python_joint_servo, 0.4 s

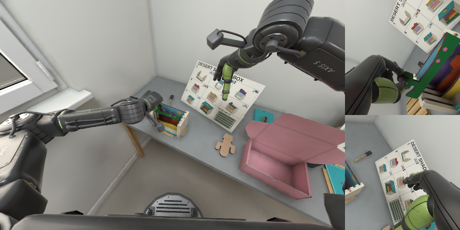R joints 102 46 -71 117 -105 98 -113, 457 -162 355, 0 0 -100, 100 0 0, 96, tips 15 -12 123, 21 106 124, 4 106 125, -13 107 122, -28 104 102. L joints 73 43 -81 125 21 -74 46, 510 100 195, 48 19 -86, -77 56 -30, 0, tips 22 -59 116, 22 -73 126, 6 -44 74, -10 -40 67, -21 -39 60. Torso joints 430. Base. Head 2 48. Camera 102 1 597, 66 2 -75, 3 -100 0
right.servo_j([1.787, 0.811, -1.243, 2.043, -1.829, 1.708, -1.975])
right.gripper.move(0.096)
right.move_thumb(0.015, -0.012, 0.123)
right.move_index(0.021, 0.106, 0.124)
right.move_middle(0.004, 0.106, 0.125)
right.move_ring(-0.013, 0.107, 0.122)
right.move_little(-0.028, 0.104, 0.102)
left.servo_j([1.269, 0.744, -1.418, 2.188, 0.365, -1.300, 0.807])
left.gripper.move(0.000)
left.move_thumb(0.022, -0.059, 0.116)
left.move_index(0.022, -0.073, 0.126)
left.move_middle(0.006, -0.044, 0.074)
left.move_ring(-0.010, -0.040, 0.067)
left.move_little(-0.021, -0.039, 0.060)
torso.move(0.430)
base.move(0.000, 0.000, 0.000)
head.move(0.026, 0.842)

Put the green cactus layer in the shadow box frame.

left.servo_j([1.210, 0.773, -1.431, 2.197, 0.264, -1.234, 0.839])
left.move_thumb(0.023, -0.063, 0.114)
left.move_index(0.022, -0.068, 0.125)
left.move_middle(0.006, -0.043, 0.075)
left.move_ring(-0.010, -0.040, 0.066)
left.move_little(-0.021, -0.039, 0.061)
